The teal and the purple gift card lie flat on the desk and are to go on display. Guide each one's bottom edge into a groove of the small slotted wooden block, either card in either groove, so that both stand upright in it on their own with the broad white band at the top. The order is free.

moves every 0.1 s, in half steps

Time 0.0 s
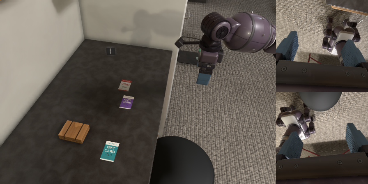C542 R563619409500600500521500598094e643601426 L498644209501600499520500598094e550611141

hold
R498508500e494510503 L498508500
R494522501500500498500e485536508 L496524501500500498500e488530500
R492540503499500496500e476566515 L494544503499500496500e482552498
R488556502e472586518 L492560503e481558496
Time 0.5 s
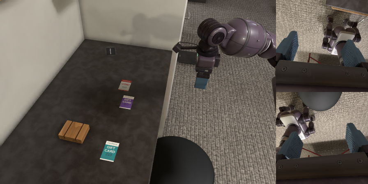C542 R561625410502600500521499598094e640607427 L497650209503600499520500598094e548617141

R492560501500500498500e474596519 L494562501500500498500e491546495
R502554500e480586515 L502554498e495532495
R500544500e487566508 L502542500e502514498
R500544500e496552503 L500544500e510494501
R502540500e500548500 L500542500e519466510
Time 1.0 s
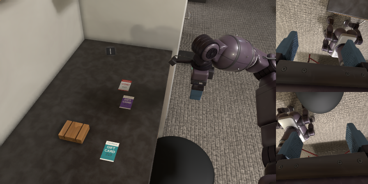C542 R561639410503600500521499598094e636627430 L496664209503600499520500598094e547624140

R506538499e502546500 L502536502e533434524
R508532499500500502500e504546497 L506528501500500502500e543426535
R508522499501500504500e502546498 L506520499501500504500e543444537
R508506499501500504500 L506502497e535474520
R506496497 L504494497501500504500
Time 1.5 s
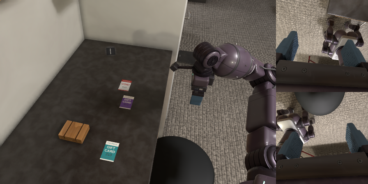C542 R562644409500600501521499598094e636638430 L497669209501600499520500598094e556610147

L504496497500500502500
hold
hold
R477512491496500501460e492484499
R455516478490500501460e474476503
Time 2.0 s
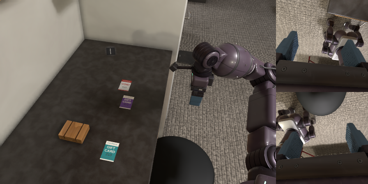C542 R560645408499600499521501598094e636637430 L498668209501600499520501598094e557610147

R422524462484500502460 L500500500
R399528453480500505500
R386528448478500505460
R388522446476500505460
R388522446476500505472
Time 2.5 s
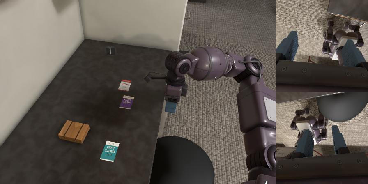C542 R534651395497598481520519596034e616631432 L498668209501600499520501598094e557610147

R388524446477500507500
R388528446477500507500
R388528446475500507500
R390532444474500505500
R390536444476500505500
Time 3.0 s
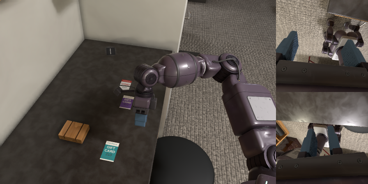C542 R506658381493592461519540590026e592627429 L498668209501600499520501598094e557610147

R394542445477500507500
R396546447477502507500
R400554448475502507500
R407562450477500507500
R426566459478500505500
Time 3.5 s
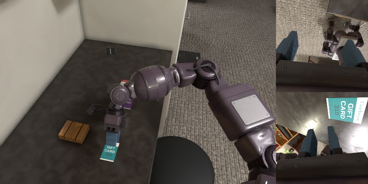C542 R480672367489581443516558580026e570630422 L498669209501600499520501598094e557610147

R447562469482500504500
R470550484488502504500
R485538492
R496522499
hold
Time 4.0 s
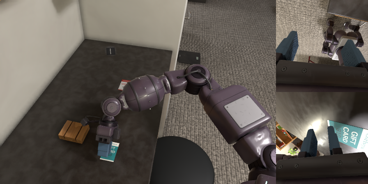C542 R475682364488577437516564575026e562634419 L498669209501600499520500598094e557610147

hold
hold
R500502502
R503504506
R505512507
R504520503
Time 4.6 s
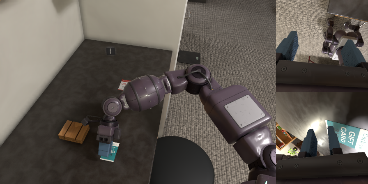C542 R475683365488577437516564575026e563635420 L498669209501600499520500598094e557610147

R502522502
R500516500
R500510500500500502500
R500512500
hold
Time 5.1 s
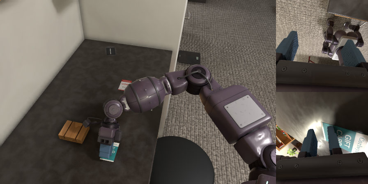C542 R475685365487577437515564575025e563635420 L498669209501600499520500598094e557610147

hold
R500510502
R504510503500502498500
R509508509500506498500
R516508516500510500500
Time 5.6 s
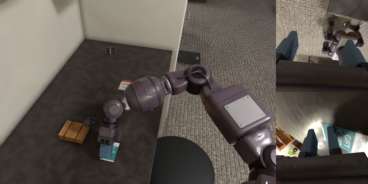C542 R476686365486576437516565575024e564635421 L498669209501600499520500598094e556610147

R523510523500514500500
R526510527500516498500
R528510529502518498500
R533510534502522498500
R535510536500522498500
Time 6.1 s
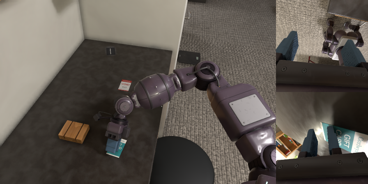C542 R482686372476577440527564572024e574633425 L498669209501600499520500598094e556610147

R535510536500522498500
R535512534500522498500
R535510536500522498500
R537510538499522496500
R535510536501522496500
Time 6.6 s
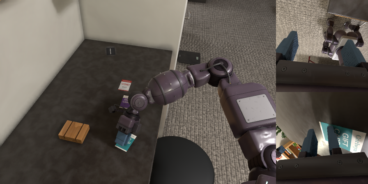C542 R490686380465576445540565564024e588632430 L498669209501600499520500598094e557610147

R535510534502522498500
R535510534500522498500
R537510536500522498500
R537510536500522498500
R535510536500522498500
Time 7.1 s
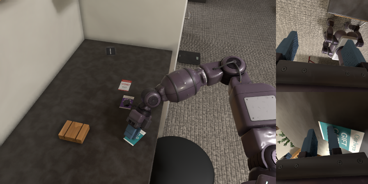C542 R499686389455576453552565556025e601632432 L498669209501600499520500598094e557610147

R535510536502522498500
R535510536501522496500
R537510536499522496500
R537510536500522498500
R537512536500522498500
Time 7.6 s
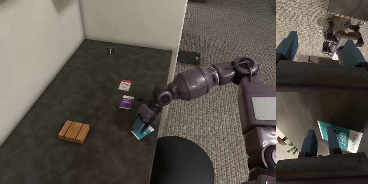C542 R507686397447576462562565545024e614633433 L498669209501600499520500598094e557610147

R537512538500522498500
R537512538500522498500
R537512536500520498500
R537512536499522496500
R535512534499520496500
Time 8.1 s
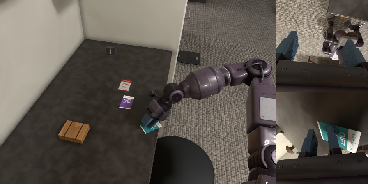C542 R516686406441576473569565533024e627633431 L498669209501600499520500598094e557610147

R532512530500518498500
R523512523500514498500
R516512518500510498500
R512512513499506496500
hold
